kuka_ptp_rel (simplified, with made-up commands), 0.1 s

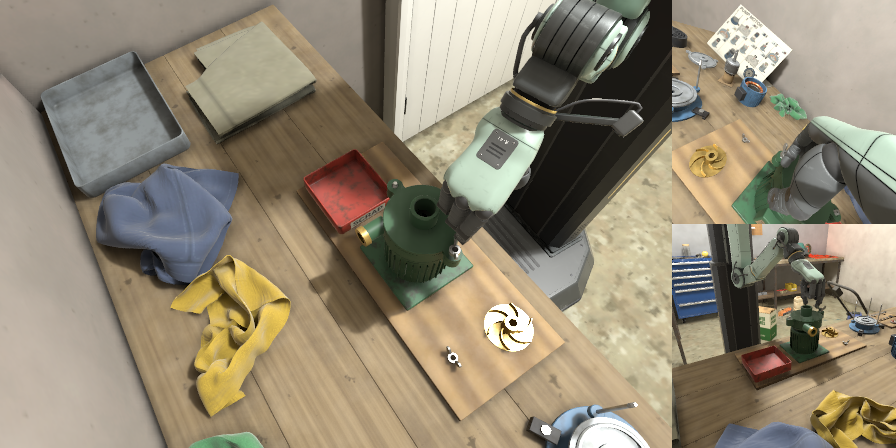R joints -23 -6 135 -4 -92 5, 456 164 192, 0 0 -100, 96 28 0, 22, tips 20 28 149, 20 85 150, 8 52 90, -13 48 79. Torso joints 771. Camera 740 350 756, -16 -45 -88, -87 48 -8

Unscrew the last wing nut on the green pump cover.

PTP_REL {A1 0.50, A2 1.27, A3 -1.33, A4 0.30, A5 0.08, A6 -0.39}
GRIP(20.2)
SET_index({index_x 0.8, index_y -1.4, index_z -0.8})
